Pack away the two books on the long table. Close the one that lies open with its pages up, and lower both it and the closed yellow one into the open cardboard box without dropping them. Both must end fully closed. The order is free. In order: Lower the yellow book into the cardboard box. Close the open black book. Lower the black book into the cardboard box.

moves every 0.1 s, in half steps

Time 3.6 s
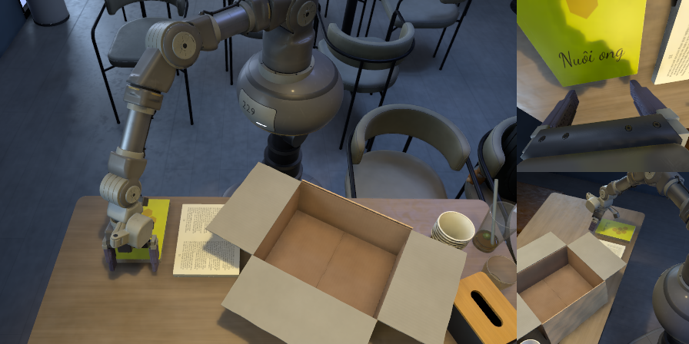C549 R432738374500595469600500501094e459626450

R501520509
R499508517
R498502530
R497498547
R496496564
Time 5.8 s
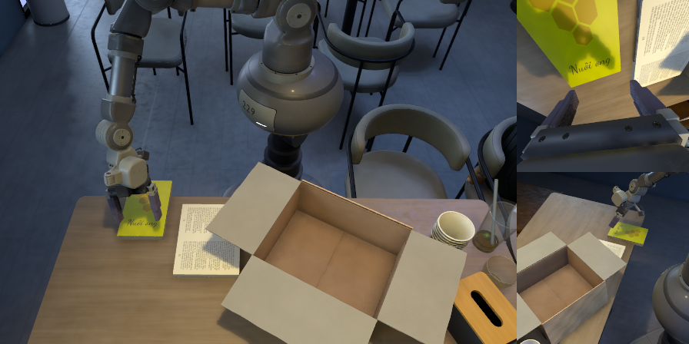C549 R432723404518589458598479498094e443611485

R511436647478490443500
R511456654481490441500
R512482659486494440500
R511506657489502438500
R509536644491516437500
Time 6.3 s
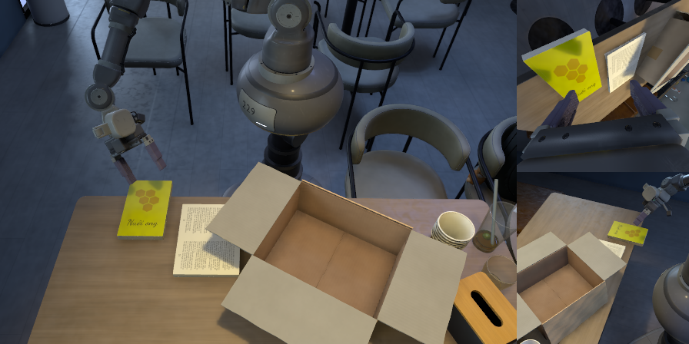C549 R434715434551570450583444506094e437621520

R506558627492530439500
R502574596494544442500
R500578567494554449500e529616590
R497572533492562455500
R494564506493568459500
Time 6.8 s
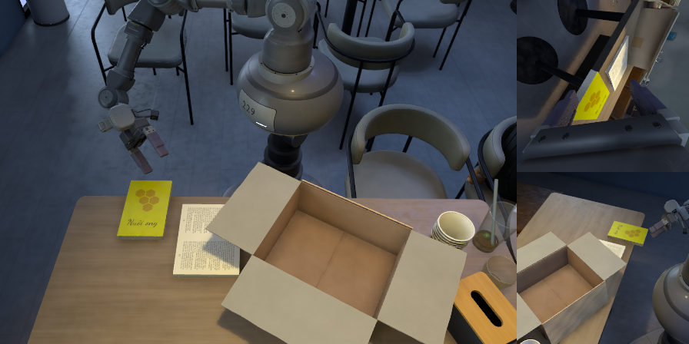C549 R434728453556546431555417490094e441643540

R490550485492570465500
R489540469492572465500
R487526454488572467500
R487514442487570468500
R488504437486562471500
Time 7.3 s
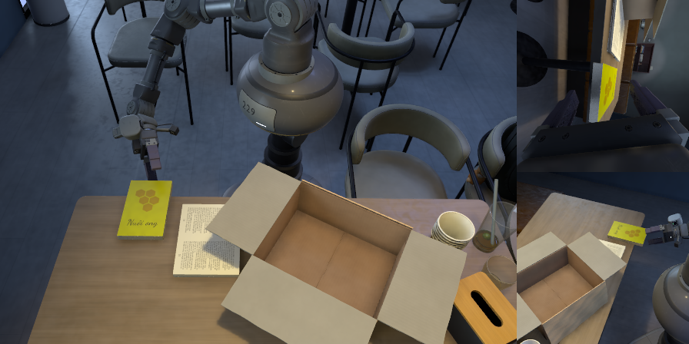C549 R432736447525529408524406477094e451660552

R489496435486554471500
R492492439487542475500
R493490445486532478500
R497492462
hold
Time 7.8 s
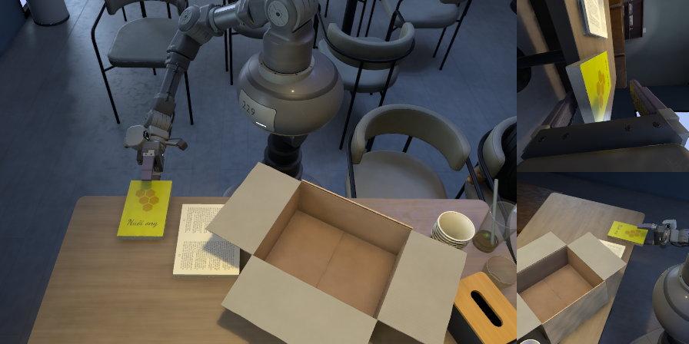C549 R430735435502518402502402482094e459674554

hold
R499498498499502498500
hold
hold
R500500500500500500460
R502500499500500500460
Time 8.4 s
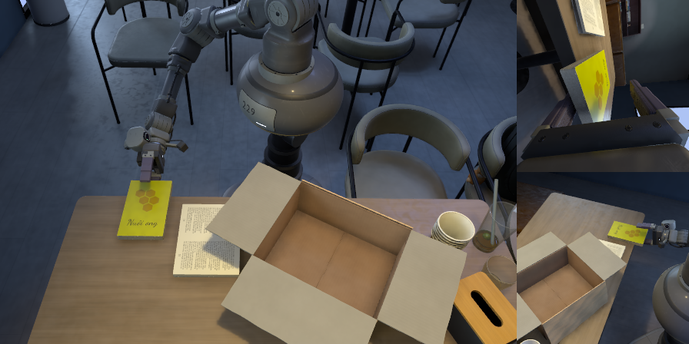C549 R430735434501517402500402483094e459676554

R502500499500500500460
hold
hold
R500498500501500502460
R500498500501500502460
R500498500500500500460
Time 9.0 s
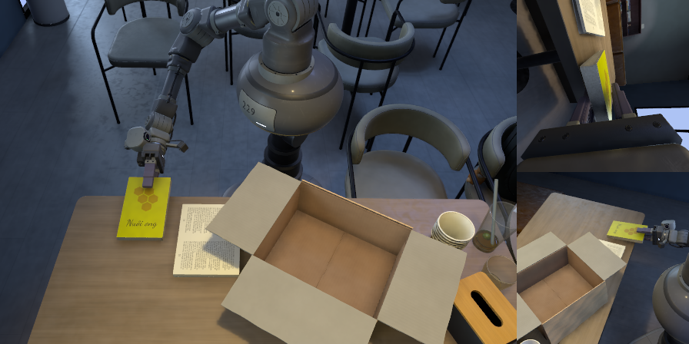C549 R430735434501518402500402482024e459676554

R500500500500500500476
hold
R500496500
R502474496501498502500
R507448493503494501500
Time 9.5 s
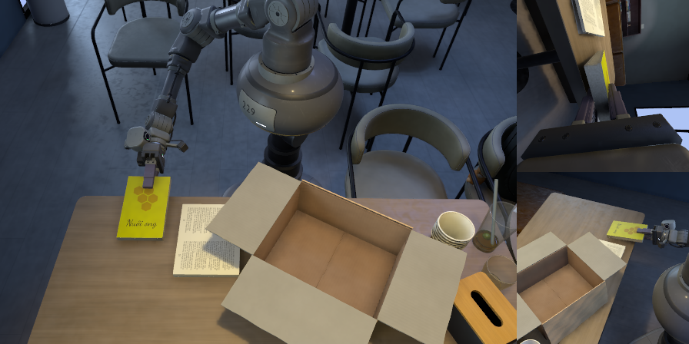C549 R430735434501518402500402482023e459675554

R516412488504490502500
R525384484504488502500
R536366479502486503500
R550362475502484503500
R563364472502482503500
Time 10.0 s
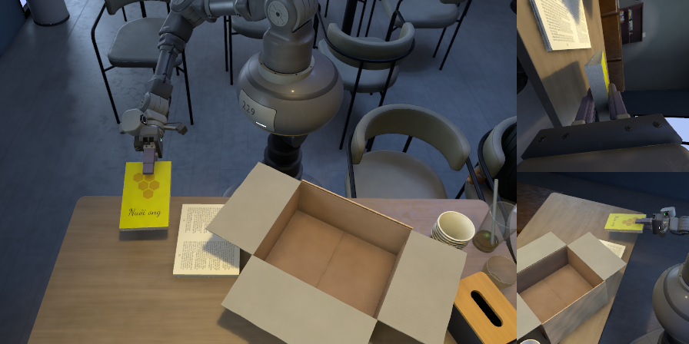C549 R435713431508522403503402478022e453658557

R575370469505480504500
R589378464505478504500
R600390460506476506500
R611406455508472505500
R621422451509470506500
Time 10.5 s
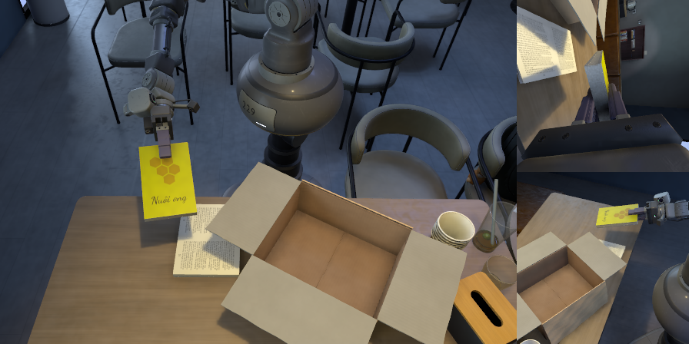C549 R452690423521528406510404474022e447636554

R629440446510468505500
R636452441510466508500
R638466440512466507500
R639474439512464507500
R642482440512464507500
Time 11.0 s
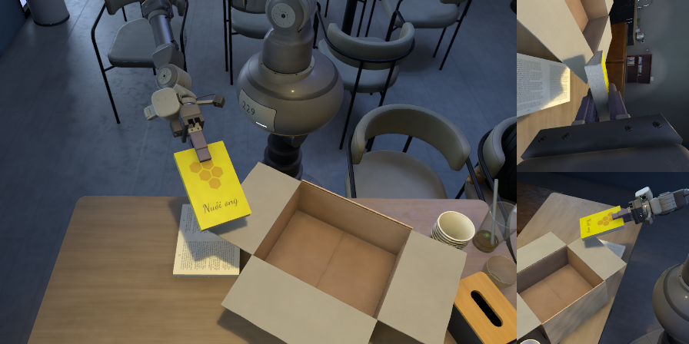C549 R479681412540537416522407469022e440621535

R642486440512466507500
R642490440509466506500
R639490439509468506500
R639492439510468505500
R639492439512468507500
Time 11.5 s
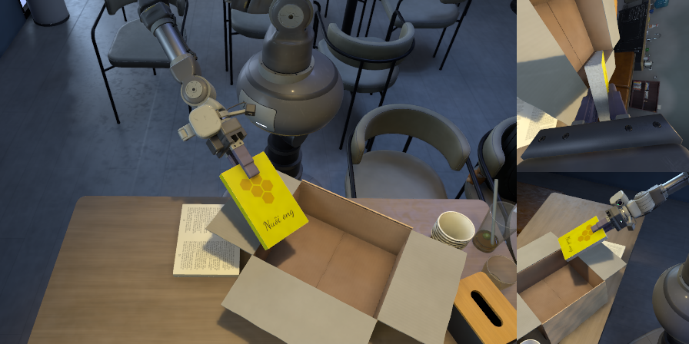C549 R507679399556546431533411468022e439611505

R639494439512468507500
R640496441512468507500
R637500443510468505500
R629506446510468505500
R607514455509470506500
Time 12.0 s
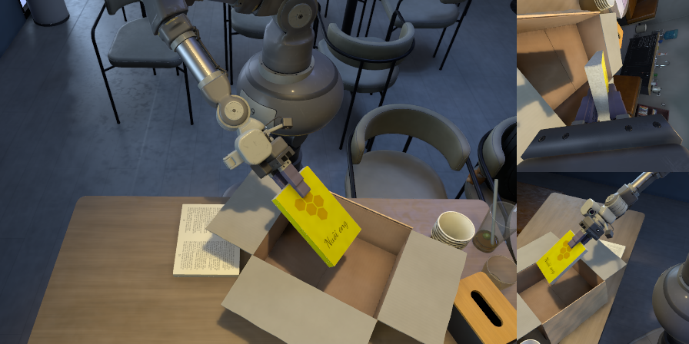C549 R534680387567555450545416469022e452599472

R579522468509476506500
R546518483505484504500
hold
hold
hold
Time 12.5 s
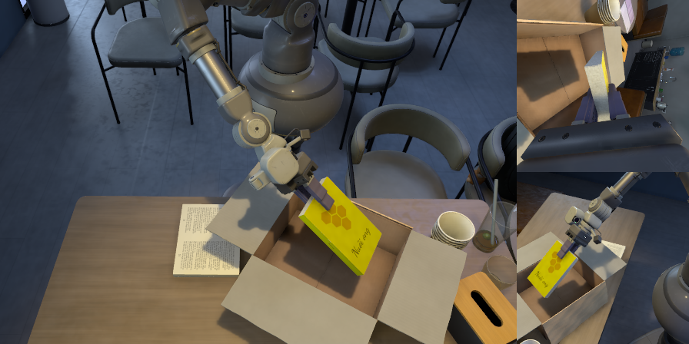C549 R544683383571559460551419471022e462596459

hold
R507520496
R513542494
R521568489
R527584487499500498500
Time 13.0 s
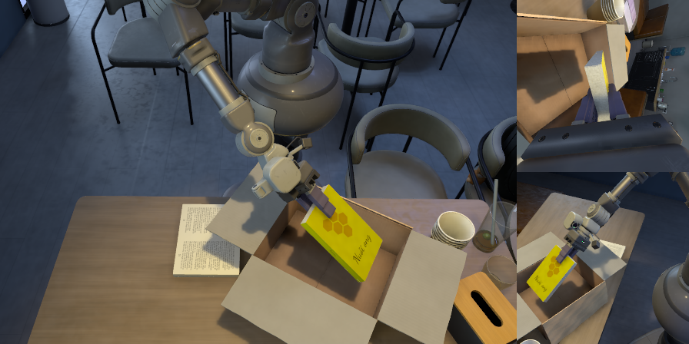C549 R547690382571558460551419471022e461602456

R532596487
R532600484
R531600485
R529594486
R522580490
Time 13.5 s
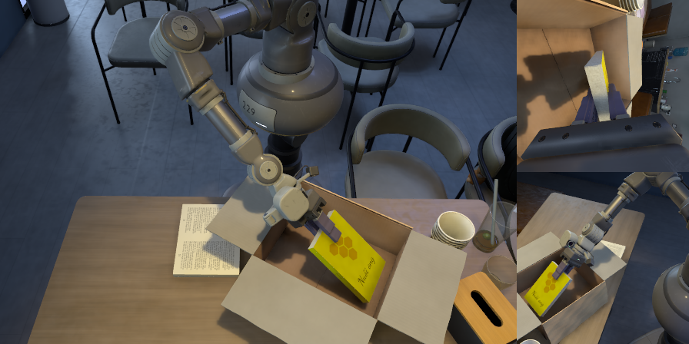C549 R553710378571558460551419471022e462622448

R516562495
R508542497
R503528498
hold
hold
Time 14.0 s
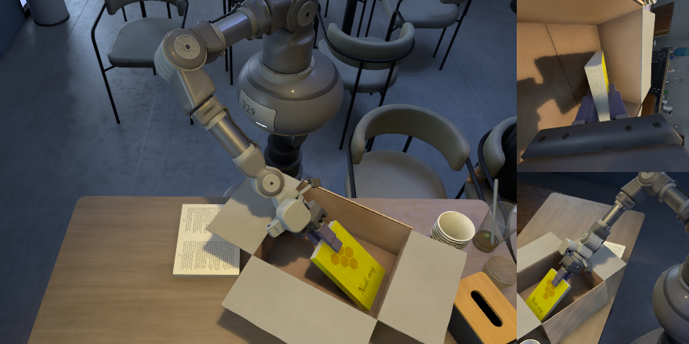C549 R554718378571558460551419471022e463631446

R501502502
hold
hold
R500500500501500502540
R500500500501500502540
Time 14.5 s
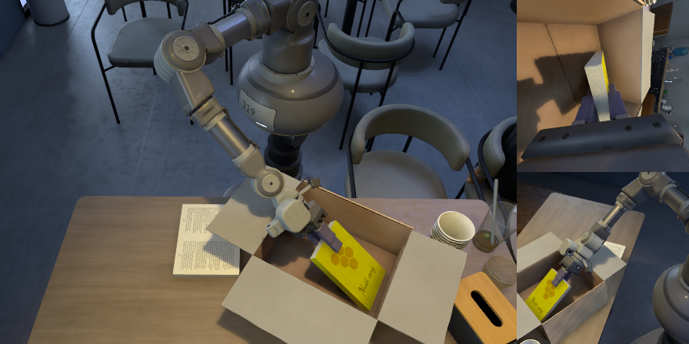C549 R554718378571558460550418472022e463632446

R500500500501500502540
R500500500500500500540
R500498500500500500535
R501498502
hold
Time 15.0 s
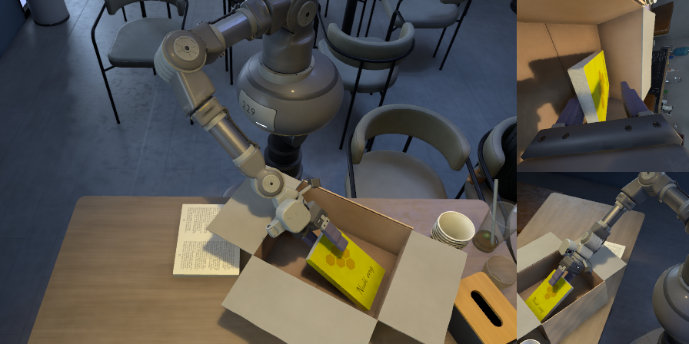C549 R554718378571558460550418471071e463632446

hold
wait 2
R500500500501500502500
R497506502504500507500
R495516503510500515500
R492530505515500526500
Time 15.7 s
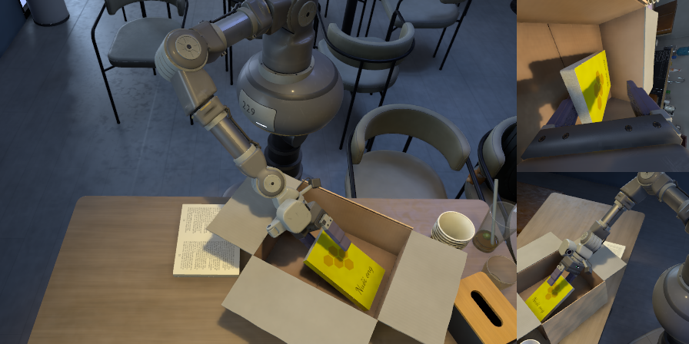C549 R554719378569561461553420470083e465630445

R488540508520500535500
R487548509523500543500
R485550510525500546500
R485552507525500546500
R486550504524500544500
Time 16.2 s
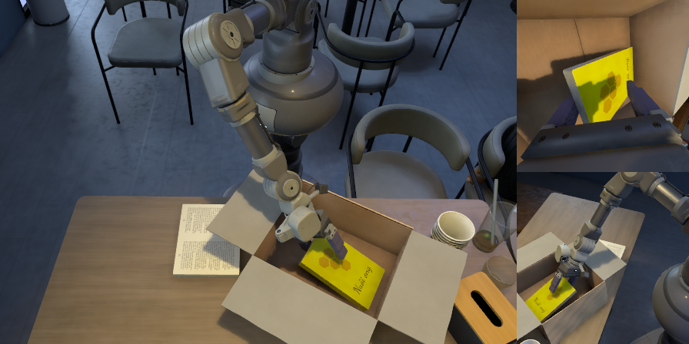C549 R552729380551581472571442459083e486612432

R486544504520500539500
R488534503516500532500
R484520505510500522500
R483508506
R480502510
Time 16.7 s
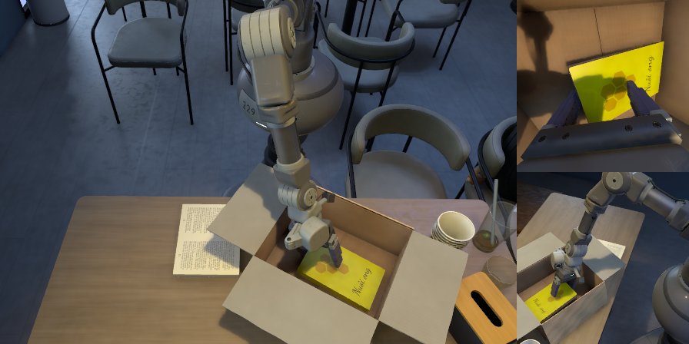C549 R549735381534592481580461455083e510606425

R480500513
R480500513
R481500512
hold
R493500504
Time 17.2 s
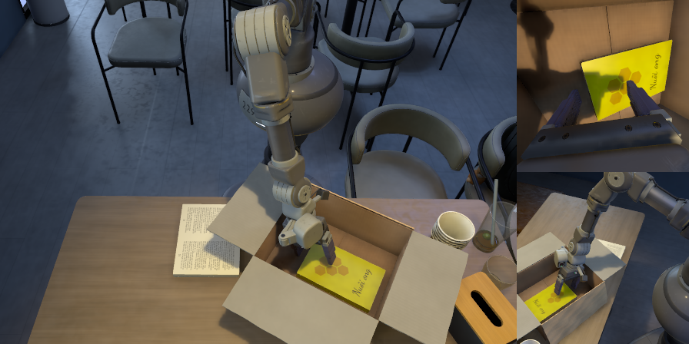C549 R545735383533593481581462455083e507605426

hold
hold
hold
R493484504500500500481
R489464505
